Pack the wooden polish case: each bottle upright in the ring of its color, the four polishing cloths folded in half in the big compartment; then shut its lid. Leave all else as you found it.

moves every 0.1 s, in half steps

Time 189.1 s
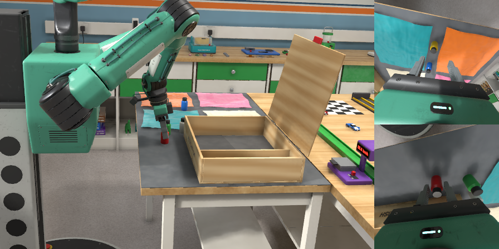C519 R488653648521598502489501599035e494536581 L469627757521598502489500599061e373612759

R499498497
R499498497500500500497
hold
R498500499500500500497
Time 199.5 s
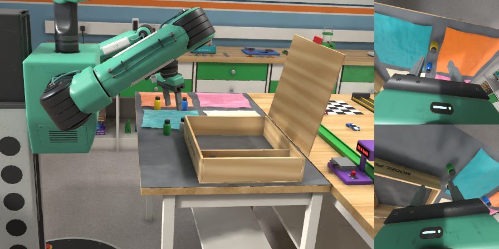C519 R494629660516598512438500578060e505543568 L469627757521598502489500599061e373612759

R473528561503498499500
R479524544
R486518529
R493508515
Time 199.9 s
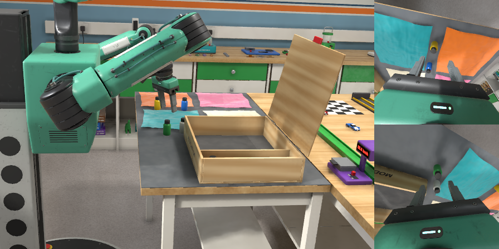C519 R489634670516598513437500578060e503547579 L469627757521598502489500599061e373612759

hold
R498498499
hold
R498500499
R498506499
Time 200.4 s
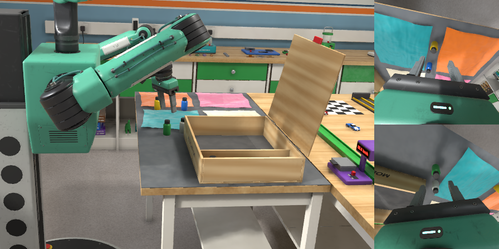C519 R489635671516598513437500578060e503548580 L469627757521598502489500599061e373612759

R498516499e499506509
R497526498e499510513
R497534498500500500496e500514514
R498544499
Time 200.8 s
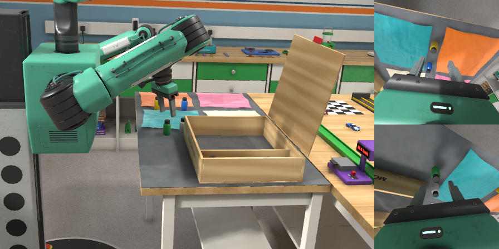C519 R489640671516598513437500578057e503549582 L469627757521598502489500599061e373612759

R500552500500500500497
R498550499500500500496
R498540499500500500496
R498528499
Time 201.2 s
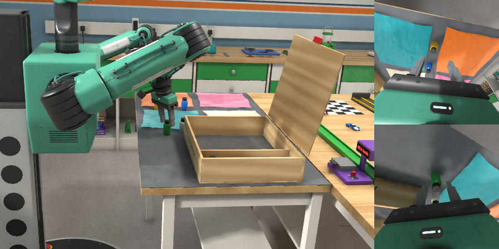C519 R489651672516598513437500578050e504555585 L469627757521598502489500599061e373612759

R498520499
R499510497
R499502497
hold
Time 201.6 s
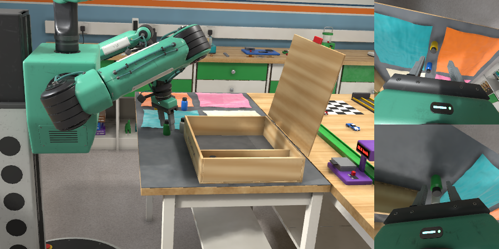C519 R489654672516598513437500578050e504556586 L469627757521598502489500599061e373612759

R497498498500500500497
R497498498500500500497
R498498499500500500497
hold
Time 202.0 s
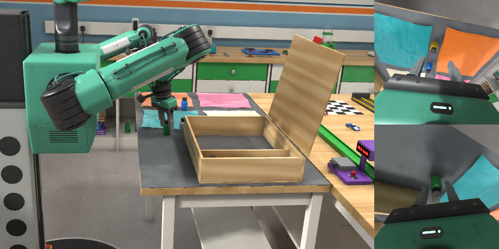C519 R489654672516598513437500578045e504556586 L469627757521598502489500599061e373612759

R499498497500500500497
hold
R499498497500500500497
R498498499
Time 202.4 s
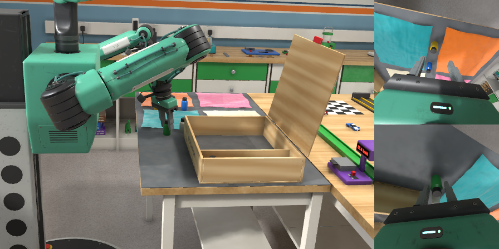C519 R489654672516598513437500578039e504556586 L469627757521598502489500599061e373612759

R498498499501500498497
hold
R498498499500500500497
hold
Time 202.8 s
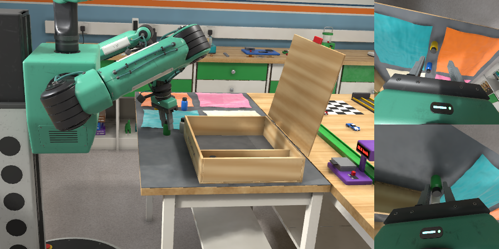C519 R489654672516598513437500578033e504556586 L469627757521598502489500599061e373612759

R499498497500500500497
hold
R498498496500500500497
hold
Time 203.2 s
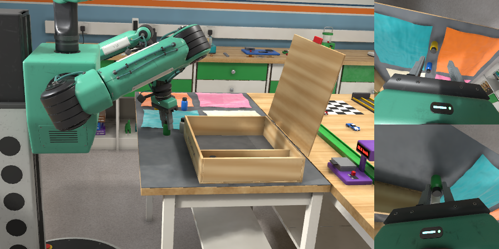C519 R489654671516598513437500578029e504556586 L469627757521598502489500599061e373612759

R498498499500500500497
R498498499500500500497
R498498499500500500497
R498498499501500498497
R498498499501500498497
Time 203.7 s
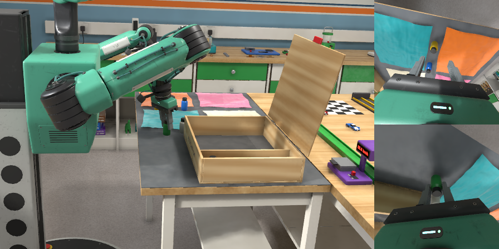C519 R489654672516598513437500578029e504556586 L469627757521598502489500599061e373612759

R499498497500500500497
R499498497500500500497
R499496497502500501497
R498484499500500500497
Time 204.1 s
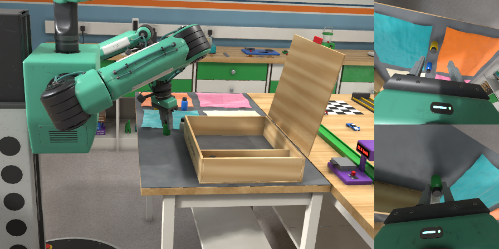C519 R489653672516598513437500578029e504556586 L469627757521598502489500599061e373612759

R498468499500500500497
R498450499500500500497
R498434496e493470484
R499416494500500500497e489460479
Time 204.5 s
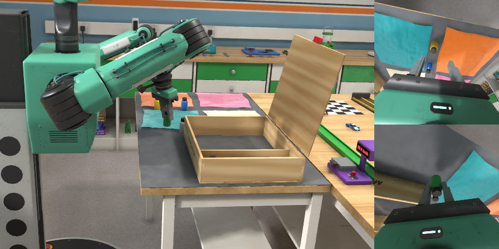C519 R489642672516598513437500578029e503552583 L469627757521598502489500599061e373612759

R500404496e489458476
R509410486500502500497
R519426474500504500500
R537452452500508500500
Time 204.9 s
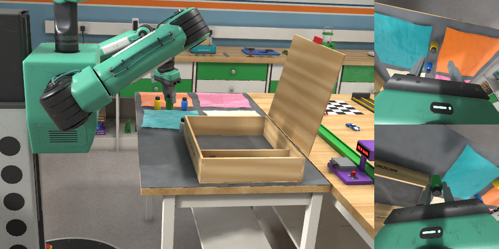C519 R492625668516598513439500579029e502543576 L469627757521598502489501599061e373612759

R550476432500512500500
R560492420500516500497e516490425
R562498416500516500500e515492424
R564498417500516500500
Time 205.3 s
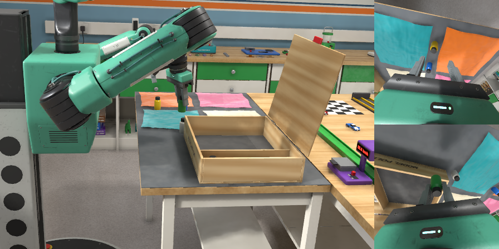C519 R504623652517598511447499585029e505541560 L469627757521598502489500599061e373612759

R564498417500516500500
R562500416498516499500
R562498416498516499497e504500427
R564498417501516498497e502502426
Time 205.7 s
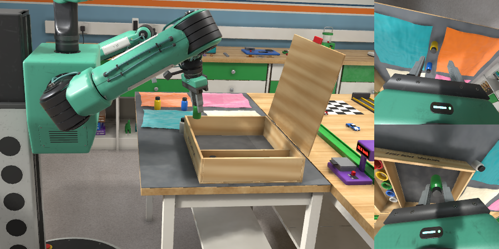C519 R518623634518598509458500591029e507541543 L469627757521598502489501599061e373612759

R564496417501516498500e500506425
R563498415500516500500e500510429
R563498415498516499500e496510431
R564498417498516499500e495512433
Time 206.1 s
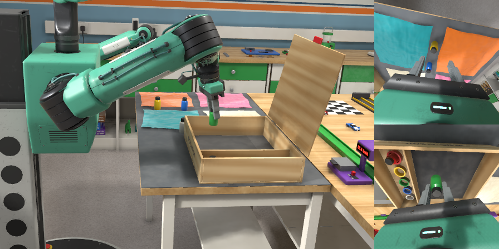C519 R531623617520598507468500595029e507543526 L469627757521598502489500599061e373612759

R562498416500516500500e493514439
R562498416500516500500e492514438
R562498416500514500500e491516443
R564498417500514500500e491516447
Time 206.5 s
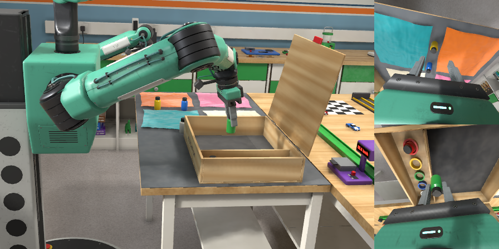C519 R545623599520598505479499598029e505546513 L469627757521598502489500599061e373612759

R563500419498516499500
R556512426498514499500
R544526438500512500497
R527540460501508498500
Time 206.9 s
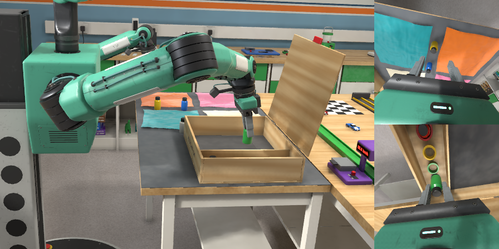C519 R556627585520598503489499599029e504550504 L469627757521598502489500599061e373612759

R512548481
R502548494e510516506
R499536497
R498518499
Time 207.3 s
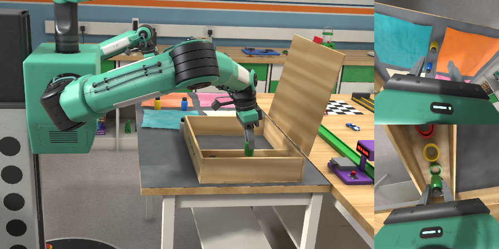C519 R557637584521598503489500599029e505554503 L469627757521598502489501599061e373612759

R498504499500500500497
R499498497500500500497
R498498499500500500497
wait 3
R499500497
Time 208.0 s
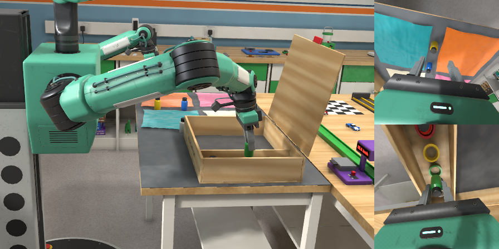C519 R557637584520598502489500599029e505554503 L469627757521598502489500599061e373612759

R499504497
R499510497
R498510499
R498510499
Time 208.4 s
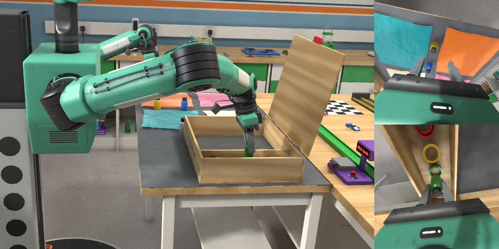C519 R557639584521598502489500599029e506555504 L469627757521598502489500599061e373612759

R498510499
R498510499
R498510499
R499510497500500500497
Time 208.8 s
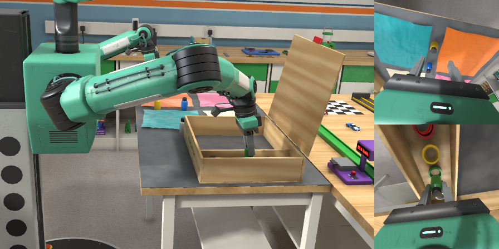C519 R557642584520598502489500599029e507556504 L469627757521598502489500599061e373612759

R499510497500500500497
R499510497500500500497
R498510499
R498510499501500498497
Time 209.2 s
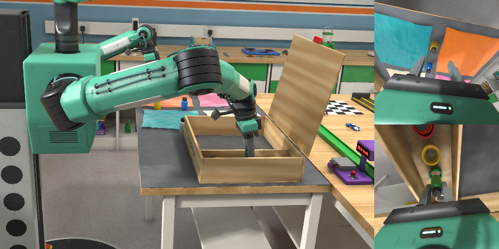C519 R557644584520598502489500599029e507558504 L469627757521598502489500599061e373612759

R498510499
R499510497
R499510497500500500497
R499510497500500500497
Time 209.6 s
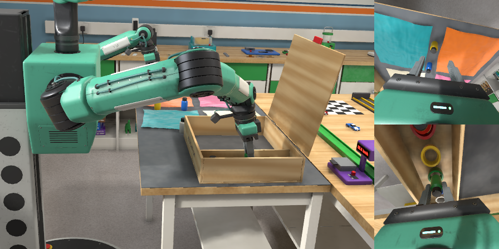C519 R557647584521598502489500599029e508559504 L469627757521598502489500599061e373612759

R498510499500500500497
R497510498
R497510498
R499510497502500501497
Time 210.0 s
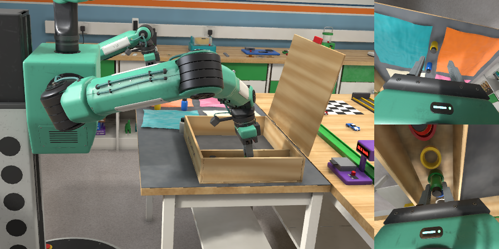C519 R557649584521598502489500599029e508560505 L469627757521598502489500599061e373612759

R499510497
R498510499
R498510499500500500497
R498510499500500500497
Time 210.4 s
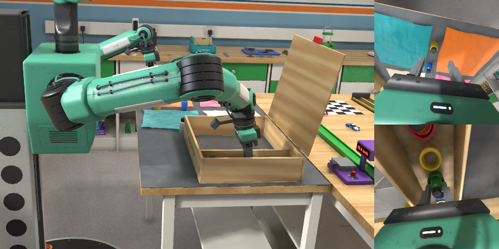C519 R557652584520598503489499599029e509562505 L469627757521598502489500599061e373612759

R499510497500500500497
R499510497e504500509
R498498499e502502501
hold
